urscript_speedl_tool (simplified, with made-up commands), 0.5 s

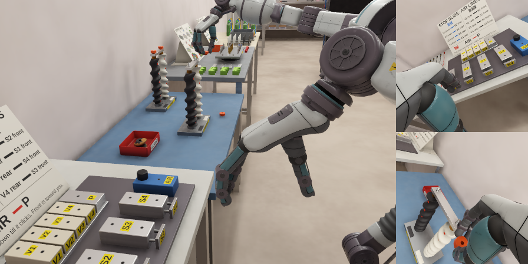R 26 302 1695, 0 100 0, -92 0 -39, 21, tips 22 36 153, 34 75 154, 9 79 155. L 108 335 505, 0 100 -1, 100 0 0, 119, tips 22 14 152, 30 -130 154, 6 -130 154. Base. Camera 664, -1 40 92, 100 4 0

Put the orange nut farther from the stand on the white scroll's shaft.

right: speedl(in_tool([0.029, 0.106, -0.014, 0.00, -0.01, -0.05]), a=5)
right: rq_move(242)
right: set_thumb([0.000, 0.000, 0.000])
right: set_index([0.000, 0.000, 0.000])
right: set_middle([0.000, 0.000, 0.000])
left: speedl(in_tool([0.000, 0.000, 0.000, 0.00, 0.00, 0.00]), a=5)
left: rq_move(0)
left: set_thumb([0.000, 0.000, 0.000])
left: set_index([0.000, 0.000, 0.000])
left: set_middle([0.000, 0.000, 0.000])
set_base([0.000, 0.000, 0.000])
